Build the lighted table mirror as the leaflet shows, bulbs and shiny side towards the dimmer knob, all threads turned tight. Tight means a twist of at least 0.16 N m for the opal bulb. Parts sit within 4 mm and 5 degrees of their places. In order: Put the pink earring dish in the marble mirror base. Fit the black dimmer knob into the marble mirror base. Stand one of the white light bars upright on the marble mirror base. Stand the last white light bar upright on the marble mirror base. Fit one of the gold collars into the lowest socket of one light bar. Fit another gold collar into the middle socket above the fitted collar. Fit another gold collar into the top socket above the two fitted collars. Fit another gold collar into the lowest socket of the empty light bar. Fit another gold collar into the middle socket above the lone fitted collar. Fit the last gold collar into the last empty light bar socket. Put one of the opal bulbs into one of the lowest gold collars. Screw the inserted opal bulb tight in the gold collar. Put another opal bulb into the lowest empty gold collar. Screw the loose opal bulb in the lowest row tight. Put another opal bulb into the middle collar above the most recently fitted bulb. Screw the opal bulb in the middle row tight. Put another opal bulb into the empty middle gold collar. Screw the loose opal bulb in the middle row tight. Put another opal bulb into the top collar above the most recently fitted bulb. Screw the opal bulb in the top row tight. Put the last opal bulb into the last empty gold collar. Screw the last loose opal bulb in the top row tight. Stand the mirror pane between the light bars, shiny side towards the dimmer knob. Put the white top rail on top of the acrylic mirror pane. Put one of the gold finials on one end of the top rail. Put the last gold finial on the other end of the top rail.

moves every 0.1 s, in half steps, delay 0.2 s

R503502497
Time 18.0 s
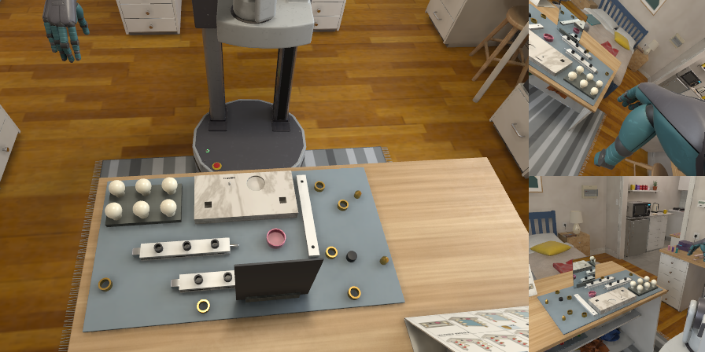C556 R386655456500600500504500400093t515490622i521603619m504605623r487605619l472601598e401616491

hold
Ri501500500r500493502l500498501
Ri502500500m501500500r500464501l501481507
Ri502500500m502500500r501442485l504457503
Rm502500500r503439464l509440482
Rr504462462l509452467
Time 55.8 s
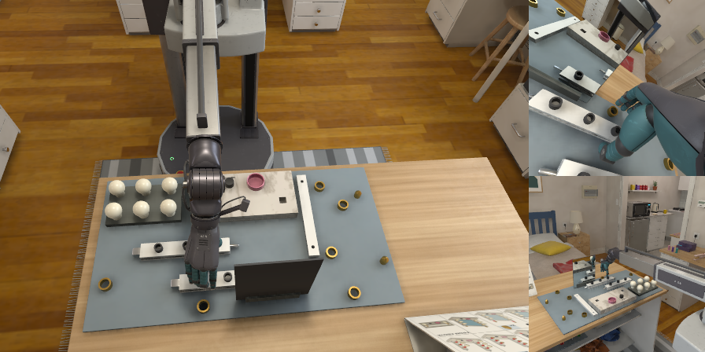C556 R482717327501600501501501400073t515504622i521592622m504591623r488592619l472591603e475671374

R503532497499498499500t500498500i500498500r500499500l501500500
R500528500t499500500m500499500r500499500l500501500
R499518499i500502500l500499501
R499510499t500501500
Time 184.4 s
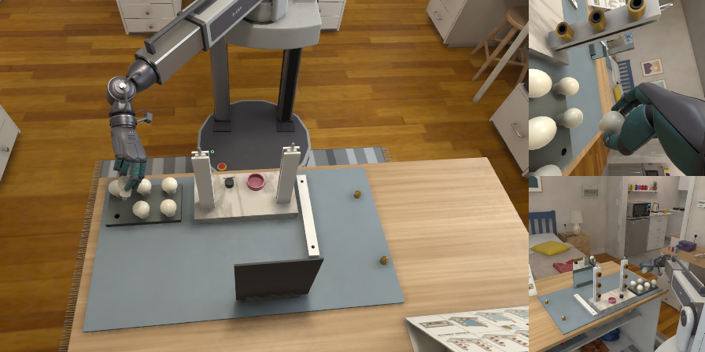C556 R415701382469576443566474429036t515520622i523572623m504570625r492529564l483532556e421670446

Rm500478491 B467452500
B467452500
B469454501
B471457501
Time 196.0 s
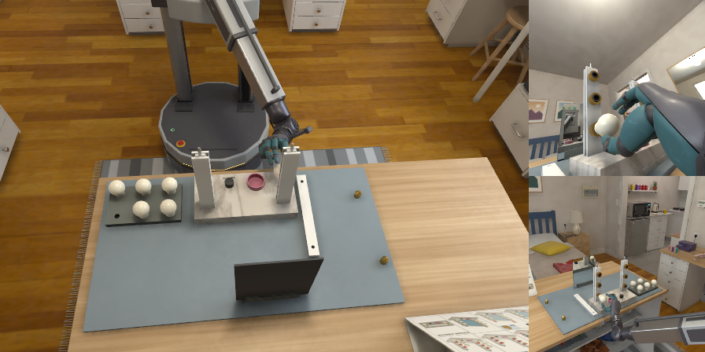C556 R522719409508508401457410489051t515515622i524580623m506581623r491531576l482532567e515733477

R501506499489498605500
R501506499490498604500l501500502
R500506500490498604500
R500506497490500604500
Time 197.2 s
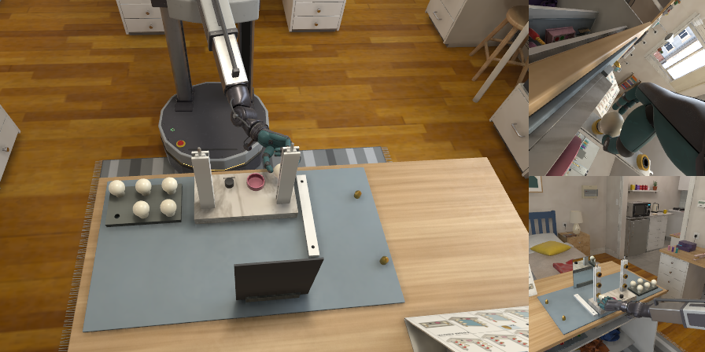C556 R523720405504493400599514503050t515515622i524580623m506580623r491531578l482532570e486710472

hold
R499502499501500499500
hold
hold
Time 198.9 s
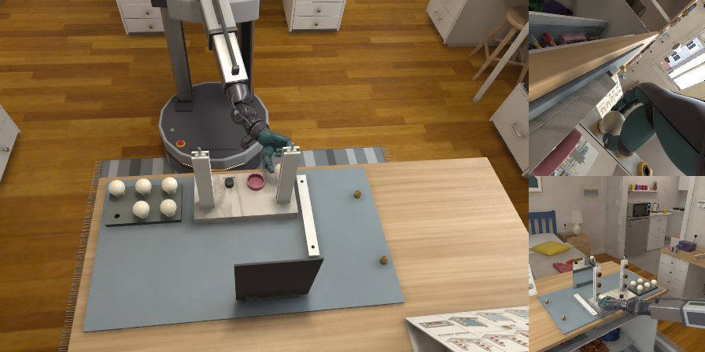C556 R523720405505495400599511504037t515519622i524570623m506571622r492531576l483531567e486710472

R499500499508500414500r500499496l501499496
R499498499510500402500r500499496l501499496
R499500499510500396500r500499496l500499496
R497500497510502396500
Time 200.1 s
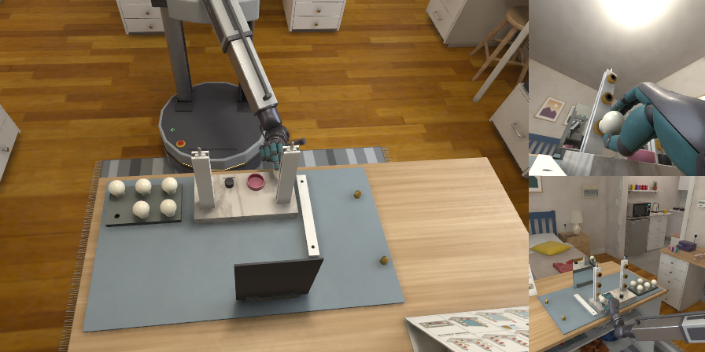C556 R522719404510508401454412488037t515518622i524569623m507571623r492528565l483531557e516733473

R497504497511502395500
R497506497513502396500
R497506497511500398500
R497506497512500401500
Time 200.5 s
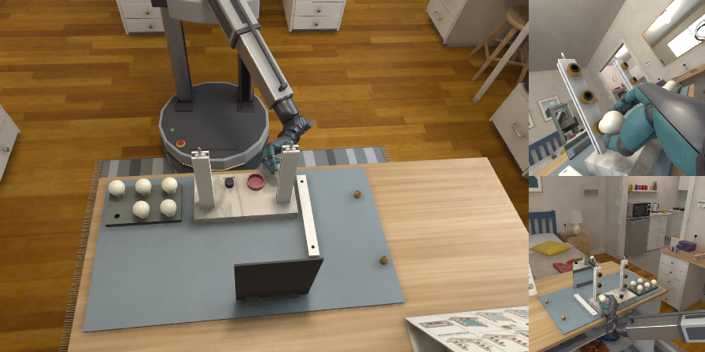C556 R522720404516507401406472483037t515518622i524569623m507570622r492528565l483531557e526721474

R497506497512502406500
R500506497509502426500
R499504499507500446500
R499504499505500472500
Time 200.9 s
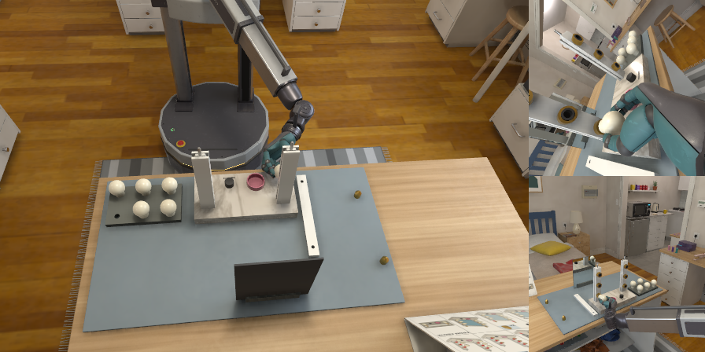C556 R522720404518501402409539484037t515518622i524569623m507570623r492528565l483531557e526708474

hold
hold
hold
Rt503518496i498492499m499491498
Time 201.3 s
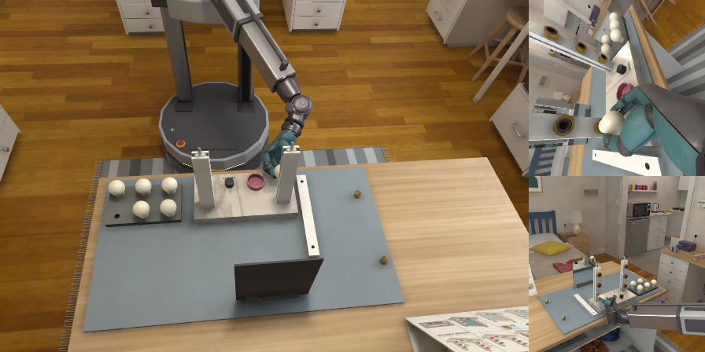C556 R522720404519501402415550484037t515518622i524569623m507570623r492528565l483531557e525705474

Rt501506499i499497499m500497499r500500499
Rt500499500i501500500m500501500r500500499
R497504497500500503500i501501500r499500500
R497502503499500518500i500501500m500501500r499500500
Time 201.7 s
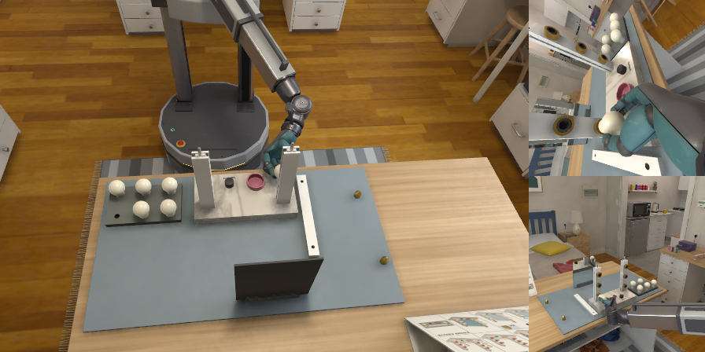C556 R522720404519501402415550484039t515517622i524570623m507571623r492528565l483531557e525705474

R496502507497500541500t499500500m500501500r500500499
R497502511493500565500t499498500i500503500m500503500r500500499
R498500514491500585500t499495500i500508500m500508500r500500503l500500503
R500500514490500598500t500497500i500508500r500501506l500500505
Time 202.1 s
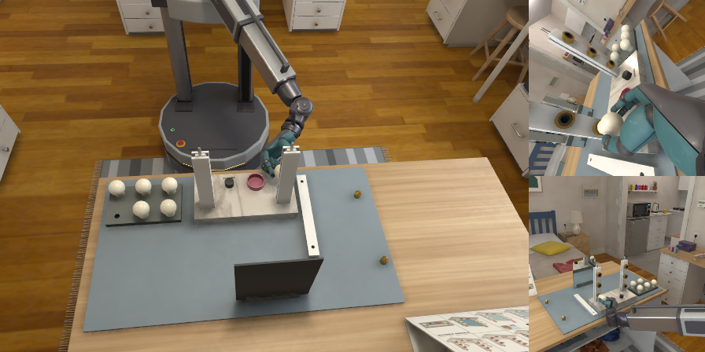C556 R522720406518504402404523483042t515515622i524572623m507573623r492528566l483531557e526710475

R500500511489500602500t500500499i499506500r500501506l499501510
R500500506487500604500t500503500l499501506
R501500501487498604500r500501503
R504502498487498604500r500501503l500501502
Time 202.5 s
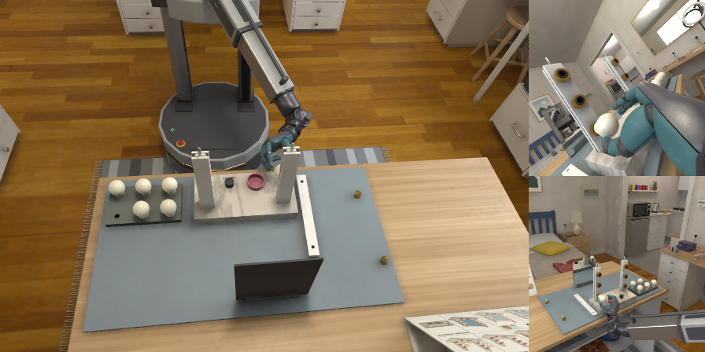C556 R521719409513508401415449484052t515513622i524580623m507580623r492529572l482531565e523725477

R503504497487498604500r500501503l500501503
R503504497489498602500r499502504l500501505
R503504500490498604500
R503506500489498605500
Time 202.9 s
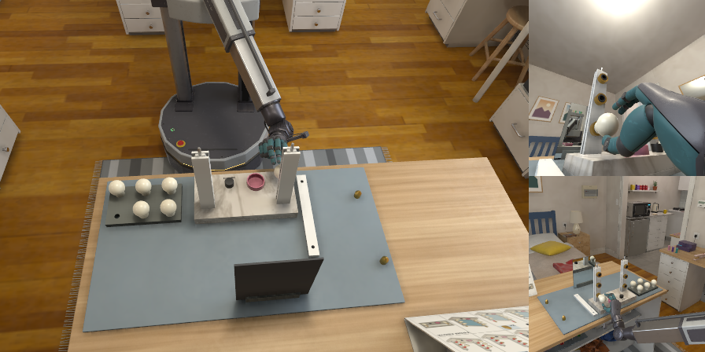C556 R522719409507508401476403491051t515515622i524580623m507580623r492530576l482532568e511734476

R501506499489498605500
R500506497489498605500
R499506499490498604500
R498508493490498604500
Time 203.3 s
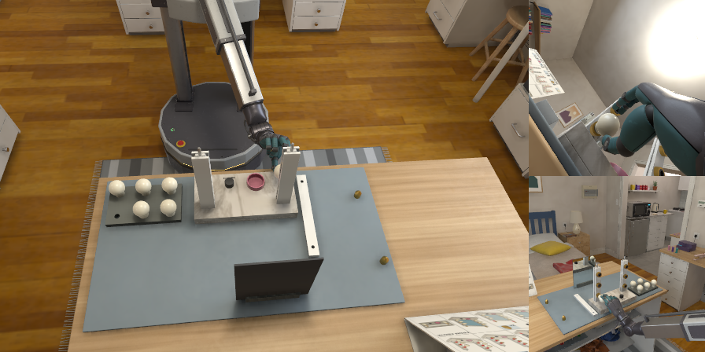C556 R523719409503503400551414499051t515515622i524580623m507580623r491532578l482533570e495731475

R498508487490498604500
R500508483491500602500
R498506482491500594500
R497504483493498577500
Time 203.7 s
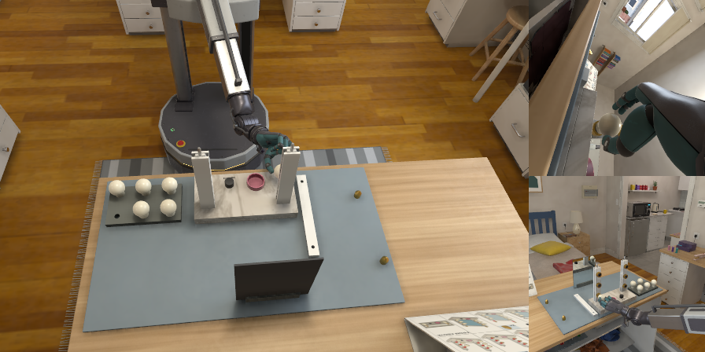C556 R523720407503496400597475504051t515515622i524580623m507580623r491532578l482533570e486718474

R497504486497500555500
R497502492499500527500
R498502496500500508500
hold
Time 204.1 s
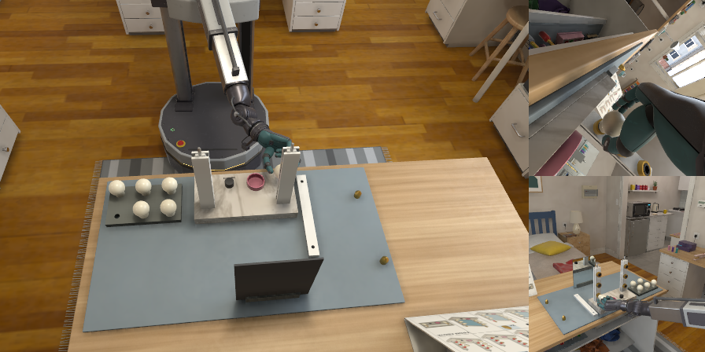C556 R523720404505494400598517504051t515515622i524580623m507580623r491532578l482533570e486710472

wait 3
Rt500503500i500498500m499496500
R500502500t500504500i500496500m499495500
R501502499501502499500m500495500
Rt500498500i500496500m500495500
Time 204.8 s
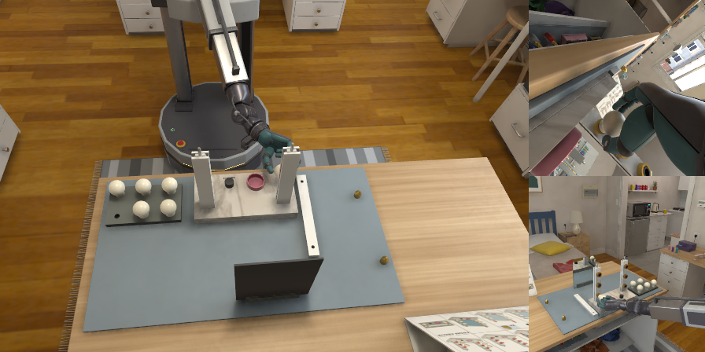C556 R523720404505494400598517504048t515516622i524579623m506578623r491532578l482533570e486709472

Ri500494500m500495500
R499502499i500494500m500495500
Ri500494500m500499500
Ri500493500m500501500
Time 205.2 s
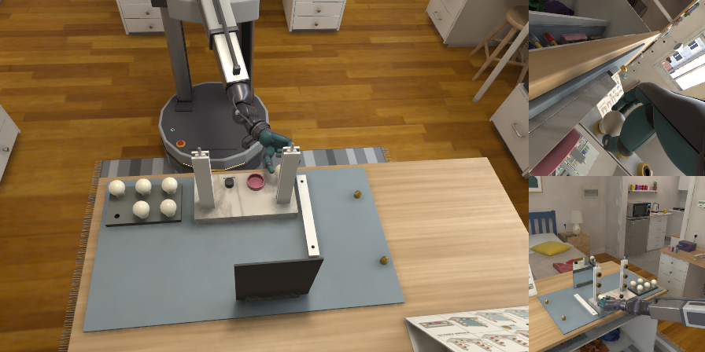C556 R524720404504494400599517503043t515515622i524573623m506573623r491532578l482533570e487709472

Rt500503500i500498500m500499500
R497502497500500497500t501511498i499495499m500494498r500499498l501499499
R497502497501500482500t501519496i499492498m500490497r501499496l501499497
R500502497503500459500t502522495i499488498m500490497l502499496
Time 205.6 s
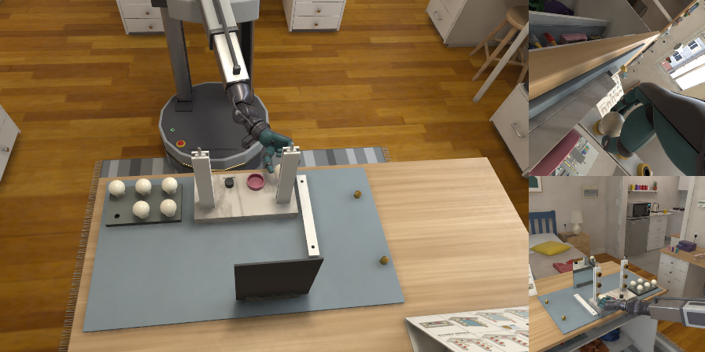C556 R524720404504494400599517503041t515515622i524570623m506571623r491532578l482533570e487709472

R501500499505500433500t502517497i499491498m500492498r500499496l502500496
R499500499508500414500r500499496l502500496
R497500497510500402500t503519496i498491498m499492497r500499496l501499496
R497500497509500398500t503522495i498489498m499491497r500499496l501499496
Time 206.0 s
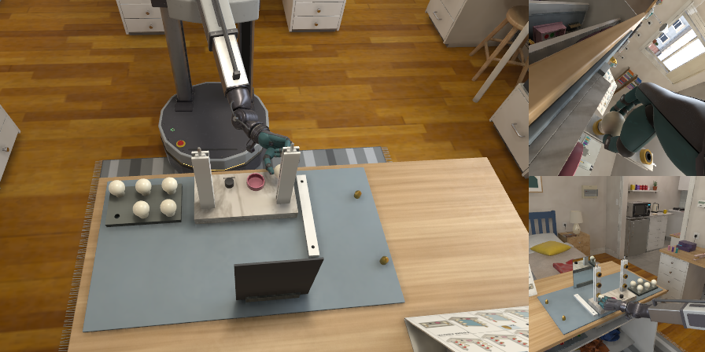C556 R524720404502497400598479503038t514517622i524569623m507569623r492530574l483532565e487719471

R496500499509500395500t504524494m499490497r500499496l500499496
R496502499509500395500r500499496l500500497
R496502499510500396500i498488497r500499496l500500497
R497502497510500396500r500499496
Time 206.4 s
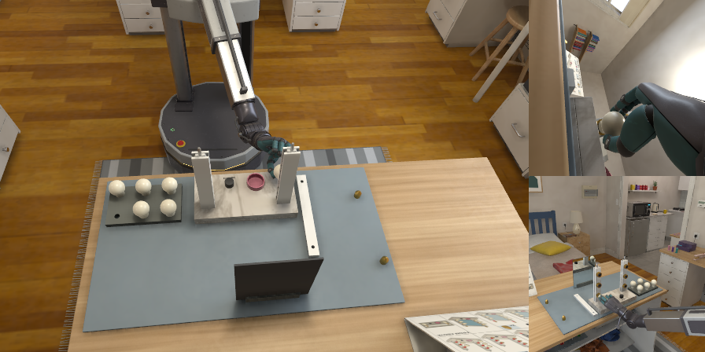C556 R523719404503503400556417499037t514517622i524569623m506569623r492529570l484530560e496732471

R497502497509500395500
R496504499510502394500r500500497
R494504497511502395500
R496504496510500396500
